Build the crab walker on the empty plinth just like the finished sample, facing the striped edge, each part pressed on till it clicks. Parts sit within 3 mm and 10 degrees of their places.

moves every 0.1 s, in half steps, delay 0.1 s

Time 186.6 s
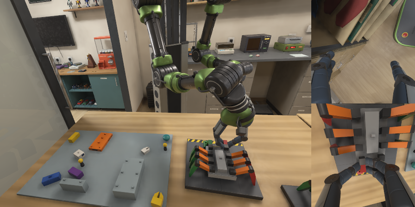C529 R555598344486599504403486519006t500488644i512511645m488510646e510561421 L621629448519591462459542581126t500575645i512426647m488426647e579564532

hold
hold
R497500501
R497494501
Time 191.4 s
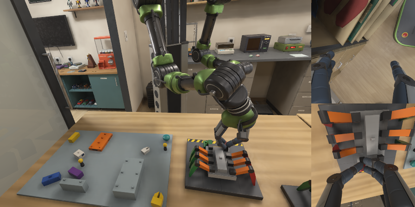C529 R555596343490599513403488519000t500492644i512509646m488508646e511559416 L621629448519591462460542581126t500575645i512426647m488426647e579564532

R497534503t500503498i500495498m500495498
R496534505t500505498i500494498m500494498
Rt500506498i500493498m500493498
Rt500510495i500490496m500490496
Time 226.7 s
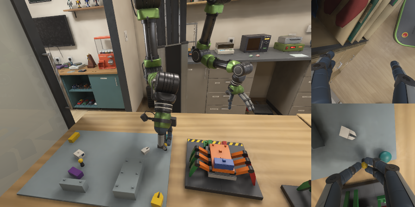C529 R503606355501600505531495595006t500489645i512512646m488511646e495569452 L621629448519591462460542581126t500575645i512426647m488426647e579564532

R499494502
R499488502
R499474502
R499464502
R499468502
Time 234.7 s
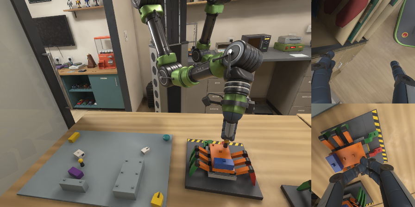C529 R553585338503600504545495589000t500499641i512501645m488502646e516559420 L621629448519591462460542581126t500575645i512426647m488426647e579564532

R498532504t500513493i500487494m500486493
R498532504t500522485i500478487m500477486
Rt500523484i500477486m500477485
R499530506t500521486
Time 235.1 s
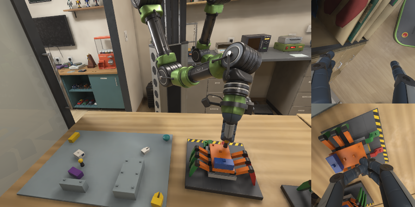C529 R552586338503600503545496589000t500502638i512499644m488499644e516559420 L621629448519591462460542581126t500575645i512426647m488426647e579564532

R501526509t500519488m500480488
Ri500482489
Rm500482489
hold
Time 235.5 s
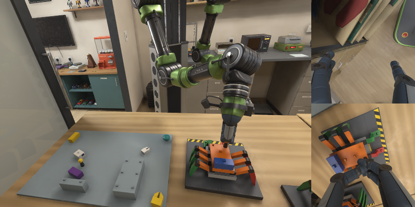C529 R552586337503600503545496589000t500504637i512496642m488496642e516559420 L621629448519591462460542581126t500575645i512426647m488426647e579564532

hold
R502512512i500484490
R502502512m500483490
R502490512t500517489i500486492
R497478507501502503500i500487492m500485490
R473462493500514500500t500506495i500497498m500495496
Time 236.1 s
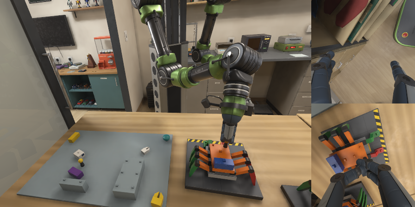C529 R552586338503600504545495589000t500504637i512494641m488496642e516560420 L621629448519591463460542581126t500575645i512426647m488426647e579564532

R440450472500530500500t500484503i500518504m500516503
R407458454500548500500t500469506i500530506m500527505
R386474441500560500500t500467507m500525506
R375488436500566500500i500528508m500525505
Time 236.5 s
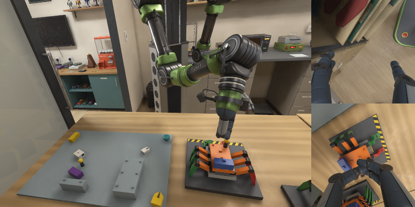C529 R545580335504600504556495583000t500500636i512496640m488503643e515558417 L621629449519591462459542581126t500575645i512426647m488426647e579564532

R370494434500568500500i500515502
R368498433500568500500t500497501
R368500433500568500500m500502499
R369508435500568500500t500501501i500501500
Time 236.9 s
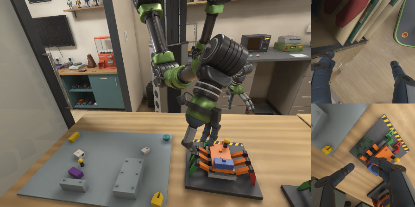C529 R526579324505600503581494558039t500471644i512526648m488527648e511555408 L621629448519591462460542581126t500575645i512426647m488426647e579564532

R371520436499566502500
R380548440501562503500
R395572446499554502500
R424590463500540500500m500499500
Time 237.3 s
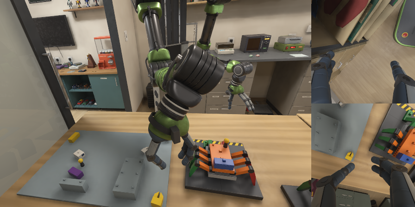C529 R506582314506600501597494525038t500472645i512527648m488527647e504550399 L621629448519591462460542581126t500575645i512426647m488426647e579564532

R454592480500524500500i500499499
R481576494t500501501
R494556499
R499536502497502501500
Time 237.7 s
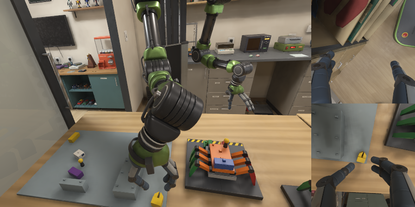C529 R496596309506600501600494508037t500472645i512526647m488526647e501547395 L621629448519591463460542581126t500575645i512426647m488426647e579564532

hold
R501510503
hold
hold
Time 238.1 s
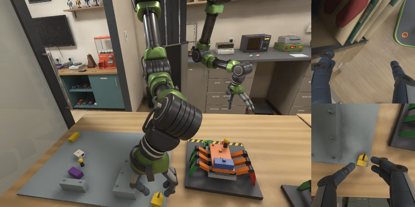C529 R496600308506600500600494507036t500473646i512526647m488526647e501548396 L621629448519591463460542581126t500575645i512426647m488426647e579564532

hold
hold
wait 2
R493482506496510500500t500497500i500503500m500503500
R485468511487520499500
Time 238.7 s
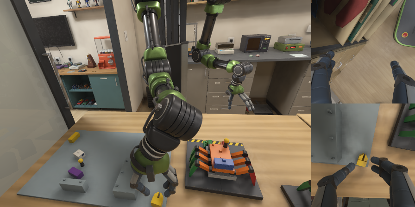C529 R496601309506600500600494507037t500473646i512526647m488526647e501548396 L621629448519591463460542581126t500575645i512426647m488426647e579564532

R472464521468536497500i500503500
R464468528452550495500
R456478536441560490500
R451482538437566484500
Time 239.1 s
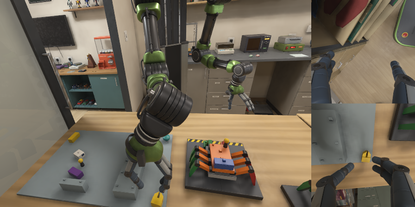C529 R492596311505598482599492488042t500470646i512529647m488529647e499552402 L621629448519591463460542581126t500575645i512426647m488426647e579564532

R448486541441570479500
R443490541446572473500
R441492542453574467500
R436494542460576461500
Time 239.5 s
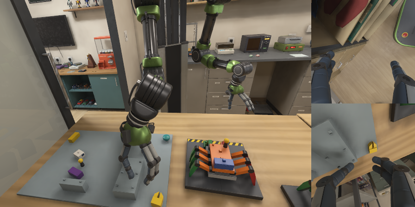C529 R483594316503587450587473458042t500470646i512529647m488529647e495561418 L621629448519591462460542581126t500575645i512426647m488426647e579564532

R435496544466578457500
R434496543472578453500
R432498543476576449500
R431498545480574446500
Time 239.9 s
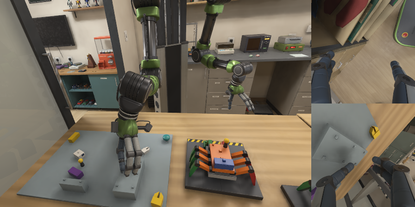C529 R473593322497576435554446435042t500470646i512529647m488529647e492565429 L621629448519591462460542581126t500575645i512426647m488426647e579564532

R429498544482574445500
R431498545483574443500
R431498545483574443500
R431498545483574443500
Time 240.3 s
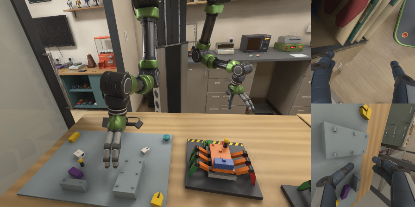C529 R462593328491570429507429430042t500470646i512529647m488529647e489567435 L621629448519591462460542581126t500575645i512426647m488426647e579564532

R431498545485574444500
R430498542486574442500
R432500543486574442500
R430500542488574443500
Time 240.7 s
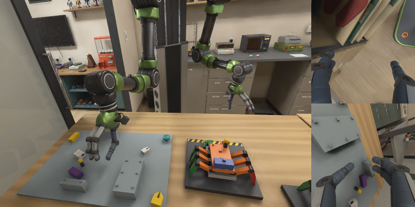C529 R451593335484568428458430443042t500470646i512529647m488529647e487567439 L621629448519591462460542581126t500575645i512426647m488426647e579564532

R432498543489574443500
R433498541491574444500
R433498541496576444500
R433498539499578445500
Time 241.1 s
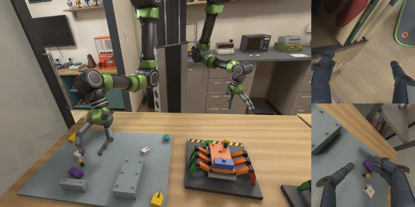C529 R440593341477570432420446472042t500470646i512529647m488529647e486568442 L621629448519591462460542581126t500575645i512426647m488426647e579564532

R436498538506578446500
R437498536509578447500
R440498533518576449500
R441500531526574450500
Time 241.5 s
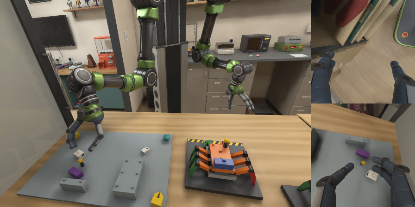C529 R430593347472579445404473509042t500470646i512529647m488529647e483567442 L621629448519591462460542581126t500575645i512426647m488426647e579564532

R447500527538570451500
R453502523546564452500
R462508518543552460500
R472516514535538469500
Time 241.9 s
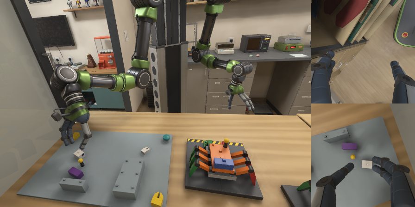C529 R421594352480594472409493541042t500470646i512529647m488529647e475565435 L621629448519591462460542581126t500575645i512426647m488426647e579564532

R483524510523524482500
R492526508
R498522504
R501516503
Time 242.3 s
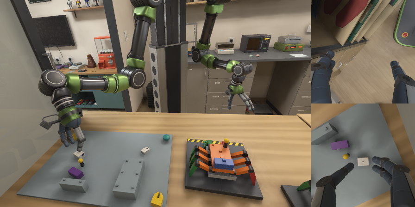C529 R419598353488598487415496553042t500470646i512529647m488529647e469562430 L621629448519591463460542581126t500575645i512426647m488426647e579564532

hold
R501504503500500500500
R501500503
hold
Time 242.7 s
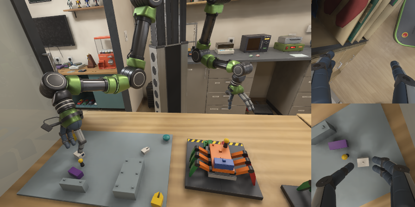C529 R419600353488598487415496553042t500470646i512529647m488529647e470562430 L621629448519591463460542581126t500575645i512426647m488426647e579564532

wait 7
R505512504
R506528507
R506540507500502500500
R504542506t500505500i500496500m500495500
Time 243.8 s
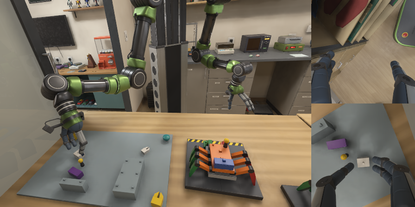C529 R419602354488598487415496553042t500470646i512529647m488529647e470562430 L621629448519591463460542581126t500575645i512426647m488426647e579564532

R501536503i500495500m500494500
R501528503t500506500i500495500m500494500
R501518503t500506500i500495500m500494500
Rt500506500i500495500m500494500
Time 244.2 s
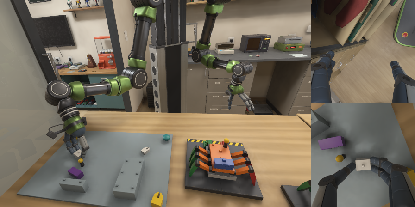C529 R419608354488598487416496554033t500475646i512525647m488524647e471563431 L621629448519591463460542581126t500575645i512426647m488426647e579564532

Rt500502499i500499499m500498499
Rt500514495i500489497m500488496
Rt500527487i500479492m500478491
Rt500535480i500472488m500471487
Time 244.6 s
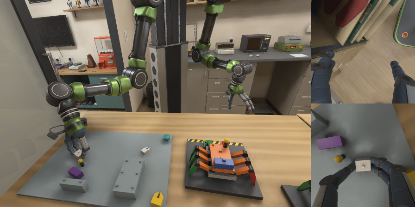C529 R419609354488598487416496554029t500477645i512523646m488523647e471563432 L621629448519591462460542581126t500575645i512426647m488426647e579564532

Rt500534481m500471487
Rt500533482i500472488m500470487
R501494503t500532483
R501486503
R501474503
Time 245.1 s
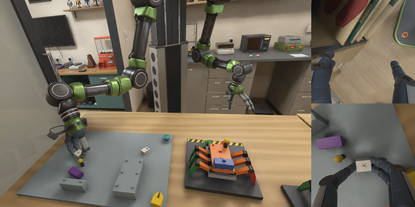C529 R419609354488598487416496554027t500479644i512523646m488523647e471563432 L621629448519591463460542581126t500575645i512426647m488426647e579564532

R499462502
R499468502
hold
R501490503
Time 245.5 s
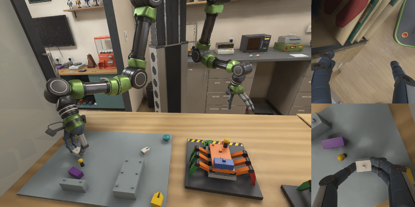C529 R419604354488598487416496554027t500479644i512523646m488523647e471563431 L621629448519591463460542581126t500575645i512426647m488426647e579564532

hold
hold
hold
R502472501
R508446501
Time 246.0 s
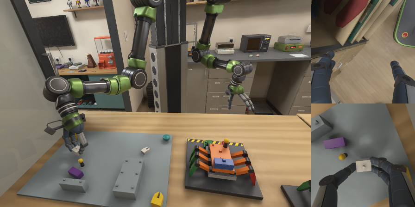C529 R419604354488598487416496554027t500479644i512523646m488523647e471563431 L621629448519591463460542581126t500575645i512426647m488426647e579564532

R532414496500496500500
R563396494500494500500
R599400488500492500500
R628418485500490500500
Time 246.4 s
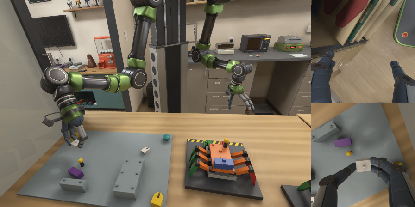C529 R423593353488598487415496553027t500479644i512523646m488523647e471563430 L621629448519591463460542581126t500575645i512426647m488426647e579564532

R647442482500488500500
R656460480501488498500
R661474479501486498500t500532485i500471488
R663484480501486498500
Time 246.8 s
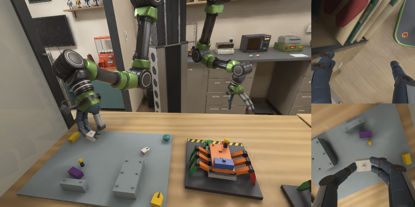C529 R444582350488598486412496548027t500479644i512523646m488523647e478564431 L621629448519591463460542581126t500575645i512426647m488426647e579564532

R663490480500486500500t500530485i500476489m500468485
R663492480500488500500
R664494478498486499500
R664496478498486499500
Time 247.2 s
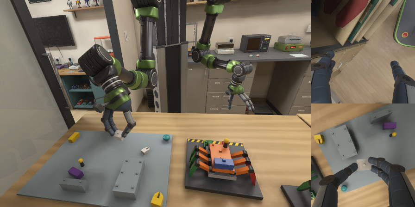C529 R469580346489598486409495541024t500480643i512520646m488523647e486566432 L621629448519591463460542581126t500575645i512426647m488426647e579564532

R664498478499486497500
R663498480501486498500
R663498480501488498500
R663498480500488500500
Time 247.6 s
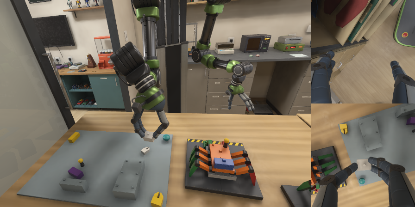C529 R495580342490598485406495534025t500480643i512520646m488523647e492566431 L621629448519591463460542581126t500575645i512426647m488426647e579564532

R663498480498486499500
R664498478498486499500
R664502478498486499500t500529486
R659504479498488499500
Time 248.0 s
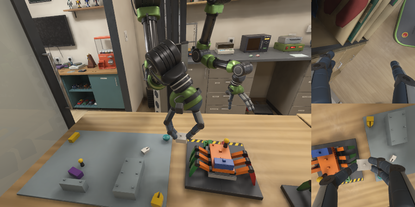C529 R521580338490598485404495528025t500480643i512520646m488523647e498565427 L621629448519591463460542581126t500575645i512426647m488426647e579564532

R636512482499488497500
R606520486
R564528493501494498500
R531530498
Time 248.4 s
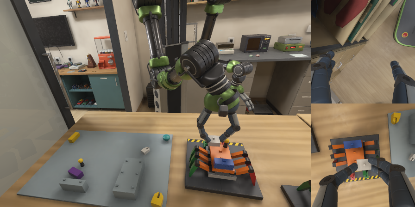C529 R543582335491598484403495522025t500480643i512520646m488523647e506562422 L621629448519591463460542581126t500575645i512426647m488426647e579564532

R511524500
R502516501
R499508502498500499500
R499504502
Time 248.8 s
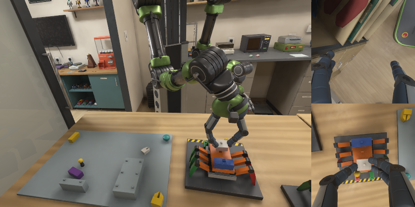C529 R547586334492598485402495520025t500480643i512520646m488523647e507562422 L621629448519591462460542581126t500575645i512426647m488426647e579564532

hold
Rt500529487m500467484
hold
hold
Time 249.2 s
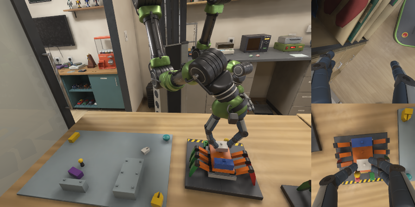C529 R547587334492598484402495520025t500480643i512520646m488523647e506562422 L621629448519591463459542581126t500575645i512426647m488426647e579564532

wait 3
R498500504
hold
hold
R497498501
hold
hold
R498504499
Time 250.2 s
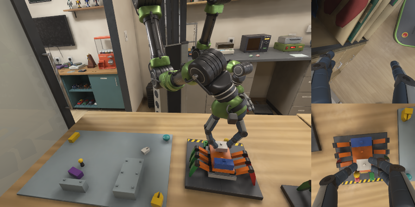C529 R547587334492598484402495520025t500480644i512520646m488523647e506562422 L621629448519591462460542581126t500575645i512426647m488426647e579564532

R498512499
R498514499
R499512502
R498510504
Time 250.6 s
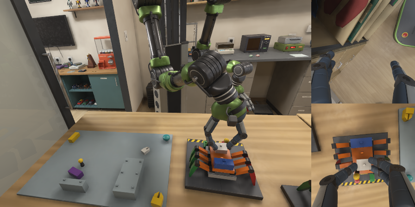C529 R547588334492598484402495520025t500480644i512520646m488523647e506562423 L621629448519591462460542581126t500575645i512426647m488426647e579564532

R500512504
R500516504
R498518504
R498518504
hold
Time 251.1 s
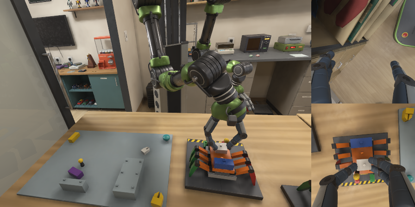C529 R547588334492598483402495521025t500480644i512520646m488523647e506562423 L621629448519591462460542581126t500575645i512426647m488426647e579564532

Rt500532483m500470487
hold
hold
R498518504t500530485i500474489
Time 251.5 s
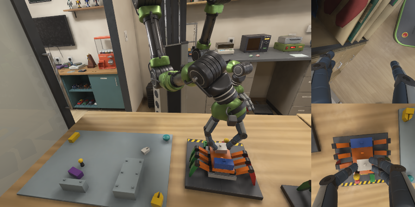C529 R547588334492598483402495520025t500481642i512522646m488525647e506562423 L621629448519591462460542581126t500575645i512426647m488426647e579564532

R498514504
R498500504
R499488502500500500500
R499492506494498504500
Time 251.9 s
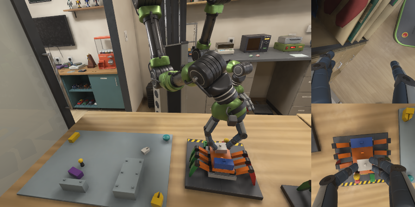C529 R547588334492598483402495520025t500482642i512522646m488525647e506562423 L621629448519591462459542581126t500575645i512426647m488426647e579564532

R501498509488496508500
R500502511488496508500
R501502509
hold
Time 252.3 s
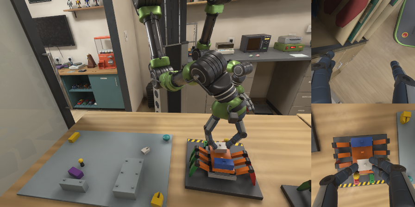C529 R547588335489597478402493519025t500482642i512522646m488525647e506563425 L621629448519591463460542581126t500575645i512426647m488426647e579564532

hold
hold
hold
hold
hold
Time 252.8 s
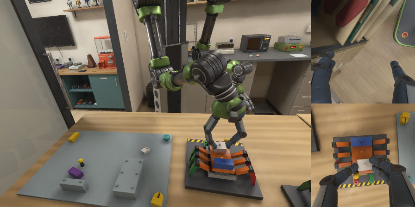C529 R547588335488597478402492519025t500482642i512522646m488525647e506563426 L621629448519591462460542581126t500575645i512426647m488426647e579564532

hold
R502500501500500504500
R506500501501502507500
R506502501501502507500
R504506500
